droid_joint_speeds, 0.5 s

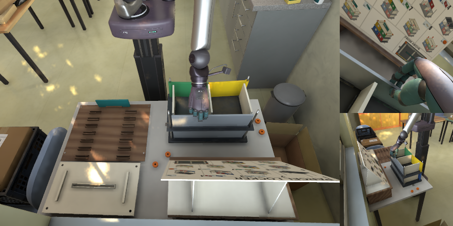R joints -72 64 -33 107 23 -7 38, 452 293 228, 0 0 -100, 100 1 0, 3, tips 15 38 124, 24 56 125, 6 56 125, -9 40 60, -21 40 55. Torso joints 928. Base. Camera 921 216 917, -57 -7 -82, -3 100 -6

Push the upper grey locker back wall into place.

[-0.03, -0.01, 0.00, 0.03, 0.01, -0.01, 0.01, 1.00, -0.002, -0.019, 0.007, 0.002, 0.011, 0.005, 0.001, 0.008, 0.004, -0.001, 0.003, -0.004, -0.001, 0.001, -0.005, 0.000, 0.000, 0.000, 0.000]
